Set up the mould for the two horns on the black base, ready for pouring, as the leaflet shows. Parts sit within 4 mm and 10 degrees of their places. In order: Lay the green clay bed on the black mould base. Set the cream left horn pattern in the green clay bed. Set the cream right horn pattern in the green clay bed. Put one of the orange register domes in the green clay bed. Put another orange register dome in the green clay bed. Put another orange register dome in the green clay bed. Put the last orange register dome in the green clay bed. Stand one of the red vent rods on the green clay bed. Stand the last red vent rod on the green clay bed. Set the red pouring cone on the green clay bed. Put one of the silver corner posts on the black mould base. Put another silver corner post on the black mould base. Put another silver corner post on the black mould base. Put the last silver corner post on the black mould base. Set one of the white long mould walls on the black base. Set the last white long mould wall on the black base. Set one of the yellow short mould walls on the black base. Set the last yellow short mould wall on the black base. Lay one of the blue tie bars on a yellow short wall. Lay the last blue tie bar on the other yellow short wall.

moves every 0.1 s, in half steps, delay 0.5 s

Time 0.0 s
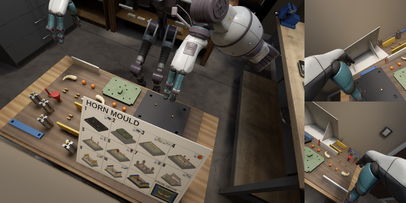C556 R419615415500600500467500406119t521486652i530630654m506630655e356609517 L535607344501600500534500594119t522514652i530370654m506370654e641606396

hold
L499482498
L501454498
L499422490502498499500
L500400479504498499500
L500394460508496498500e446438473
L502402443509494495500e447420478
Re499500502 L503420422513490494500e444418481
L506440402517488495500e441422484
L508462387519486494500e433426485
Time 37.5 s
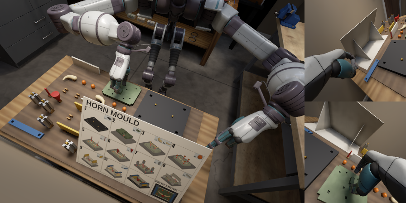C556 R479656372498600495460495409026t522524653i522586654m508554592e395626457 L588633298490599494584512553000t544404617i540364650m508450580e677615399

L513506475500530500500
L511510482500522500500
Rt500499500i500501500 L507510488500514500500
hold
hold
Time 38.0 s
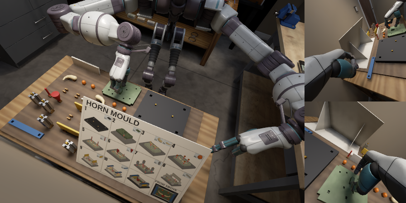C556 R479656372498600495460495409020t522530652i523585654m509555592e395626458 L592633290487599497596513526000t544404617i540364650m508450580e667616392

hold
hold
R496506501 L500502500
R493512504
R495522504
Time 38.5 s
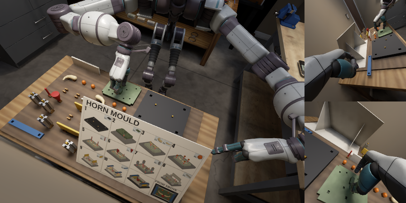C556 R479656372498600495460495409024t521527653i522589655m508555593e395626458 L594635286486599499599515509000t544404617i540364650m508450580e658615386

R498526501
R500524500
R500516500
R500508500
hold
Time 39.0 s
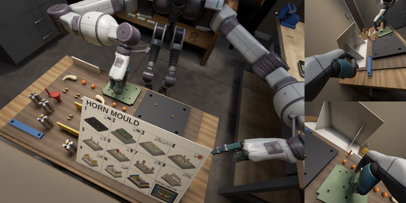C556 R479657372498600495460495409025t521527653i522589655m508555593e394627459 L594635286486599499599514509000t544404617i540364650m508450580e658615387

hold
R500502500t500504500i500497500
Rt500506500i500495500
hold
Rt500505500i500495500
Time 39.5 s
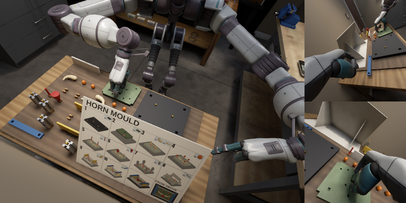C556 R478662372498600495460495409025t521527653i522589655m508555593e394629460 L594635286486599499599514509000t544404617i540364650m508450580e658615387

Rt500505500i501495500
Rt500505500i501495500
Rt500505500i501495500
Rt500500499i500495500
Rt500506499i500495499m500500499
Rt501515496i502486496m500500496
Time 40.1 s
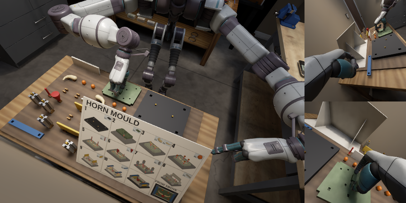C556 R478662372498600495460495409016t521532653i523584655m508555593e394629460 L594635286486599499599514509000t544404617i540364650m508450580e658615387

Rt503525492i504478492
Rt503526491i504477491m500500496
R500496500t503527491i504475491m500500496
R500486500m500500496
R509466495m500500496
R523444487m500500496
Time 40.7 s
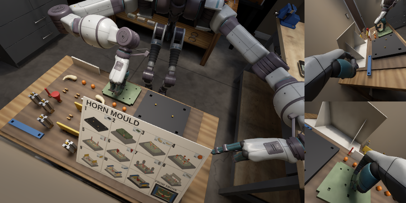C556 R478662372498600495460495409011t521535653i523579655m508555592e394629460 L594635286486599499599514509000t544404617i540364650m508450580e658615387

R546438473
R571444460i504476492m500500496e553484407
R589462450e568484394
R598474443m500500497e569466398
R598486445m500501498e570446406
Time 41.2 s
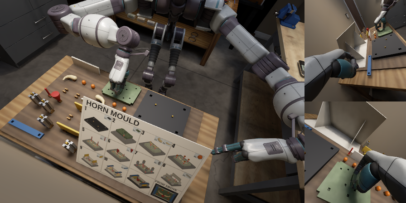C556 R479658372498600495460495409010t521536653i523578654m509555585e395627457 L594635286486599499599514509000t544404617i540364650m508450580e658615387

R596490446e570444414
R597496448e574462421
R596496446e580456426
R593500447e576462435
R586502451
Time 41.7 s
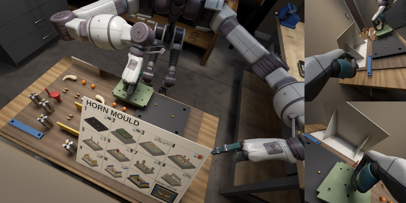C556 R499649359498600495460495409010t521536653i523578655m509555580e411620432 L594636286486599499599514510000t544404617i540364650m508450580e658615387

R568506463
R546510473
R524508484
hold
R502496501
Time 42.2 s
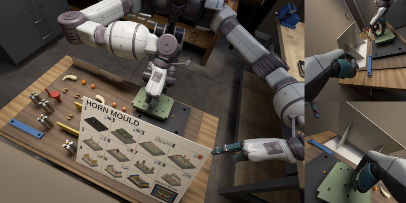C556 R523649345497600496460495409010t521536653i523578655m509556579e431611413 L594636286486599499599514509000t544404617i540364650m508450580e658615387

hold
hold
hold
hold
hold
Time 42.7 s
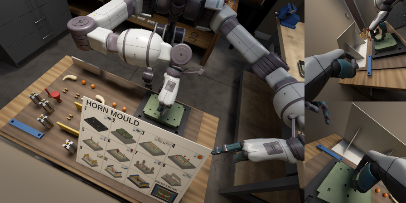C556 R532651340498600495460495409010t521536653i523578655m509556579e438612409 L594636286486599499599514509000t544404617i540364650m508450580e658615387

R498496501503502497500
R496498499505504494500
R495502497506502494500
R498504499
R500506500501500498500
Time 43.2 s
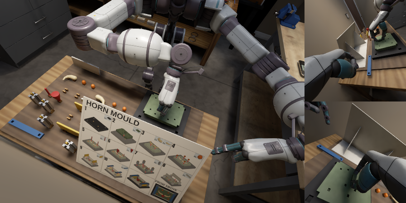C556 R532651340498600495460495409010t521536653i523578655m509556579e438612409 L594636286486599499599514509000t544404617i540364650m508450580e658615387

R501506502
R501506502
R500506500
R500506500
R500506500
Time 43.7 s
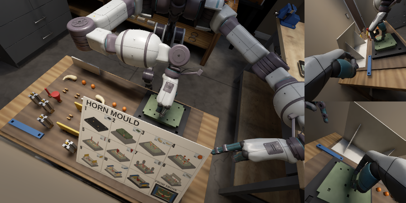C556 R531653340501600498459499409010t521536653i523578655m509556579e437614410 L594636286486599499599514509000t544404617i540364650m508450580e658615387

R500504500
hold
hold
hold
hold
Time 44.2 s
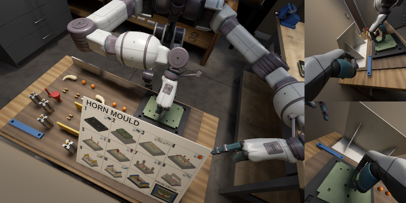C556 R532656340501600498458499409010t521536653i523578655m509556579e437615410 L594635286486599499599514509000t544404617i540364650m508450580e658615387

hold
R501504502500500500500t502514497i502488497
Rt500499500i500499500
Ri500501500
R500504500
Rt500499500i500500499
Ri500501500
Rt500495500i499504500m500500501
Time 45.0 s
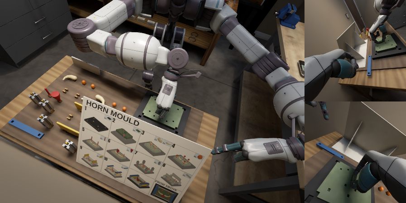C556 R532656340501600497458498409011t521536653i523579655m509556579e437615410 L594635286486599499599514509000t544404617i540364650m508450580e658615387

Rt500492500i499508500m500499506
Rt500492500m500498509
Rt500493500i499503500m500498509
Rm500500507
Ri500499500m500500503
R492492502m500500503
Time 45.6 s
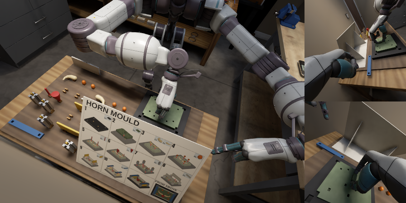C556 R532656340502600498458499409018t521532653i523584655m509556581e437615410 L594635286486599499599514509000t544404617i540364650m508450580e658615387

R475478508498500501500t501499500m500500503
R448470514t500504500i500499500
R421474522497500503500t501507499i501494499m500501500
R404484527497498503500t500501500i500499500m500501500
R398492529t500502500
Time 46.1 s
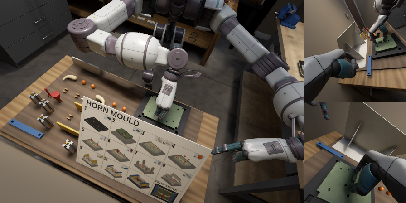C556 R532656340502600498458499409025t521526653i522588655m509554590e437615410 L594635286486599499599514509000t544404617i540364650m508450580e658615387

R395496527498500501500t500505499i501495499m500500499
R397498527497500503500t500500501i500501500m500500501
R398500529497498503500t500500501
R398502529
R396502529499498502500
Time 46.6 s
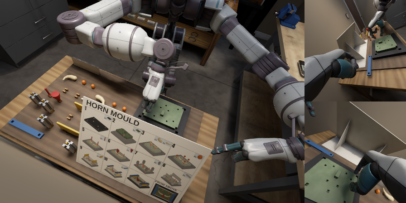C556 R514651345500600495459496409020t522529653i523585654m509554592e424612419 L594635286486599499599514509000t544404617i540364650m508450580e658615387

R398502529497500503500
R398504529497500503500
R397508527496500501500
R404512527496498501500
R411518525
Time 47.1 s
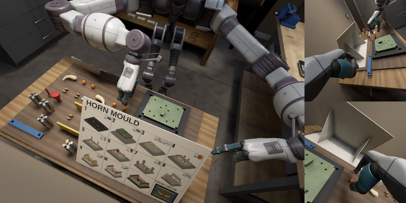C556 R485651353498600493461492408020t522530654i523586655m509555593e401612444 L594635286486599499599514509000t544404617i540364650m508450580e658615387

R431522519499500502500e473496569
R455524511
R479520506
hold
hold
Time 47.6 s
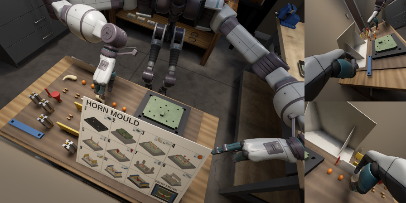C556 R462653360496599489462489408020t522530654i523586655m509555593e390613465 L594635286486599499599514509000t544404617i540364650m508450580e658615387

R500500500
hold
hold
hold
hold
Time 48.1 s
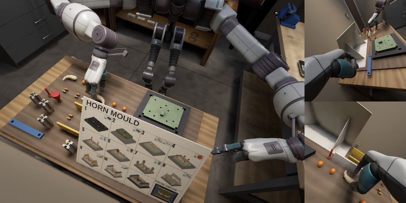C556 R454657362495599489461488409020t522530654i523586655m509555593e386613475 L594635286486599499599514509000t544404617i540364650m508450580e658615387

R500522500
R500540500500498500500
R501544502
R500528500
R500514500
R500504500
hold
Rt500503499i500499500
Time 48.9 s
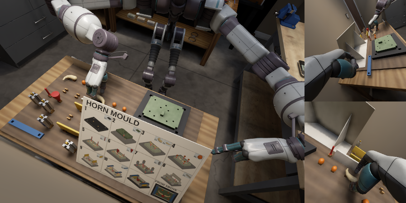C556 R454663362495599489462488408020t522530654i523586655m509555593e386615476 L594635286486599499599514509000t544404617i540364650m508450580e658615387

Rt500507499i500496500
hold
Ri500496500
Ri501496500
Rt500502500i501496500
Ri501496500
